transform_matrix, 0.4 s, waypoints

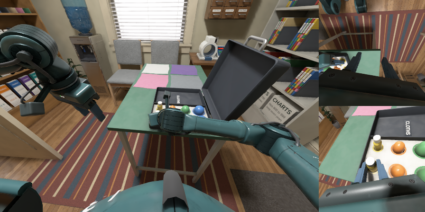R 476 49 49, 70 28 -65, 36 -93 -1, 27. L 344 252 168, 17 -4 -98, 26 97 1, 60. Base. Head 6 40. Camera 114 8 419, 76 7 -65, 10 -100 0
right matrix: 0.610 0.363 0.704 0.476 0.228 -0.932 0.282 0.049 0.759 -0.012 -0.651 0.049; gripper: 0.027
left matrix: -0.950 0.262 0.172 0.344 0.259 0.965 -0.038 0.252 -0.176 0.009 -0.984 0.168; gripper: 0.060
base: 0.000 0.000 0.000
head: 0.098 0.701

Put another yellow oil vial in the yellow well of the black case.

right matrix: 0.610 0.364 0.704 0.476 0.227 -0.931 0.285 0.050 0.759 -0.014 -0.651 0.046; gripper: 0.024
left matrix: -0.950 0.262 0.172 0.344 0.259 0.965 -0.038 0.252 -0.176 0.009 -0.984 0.169
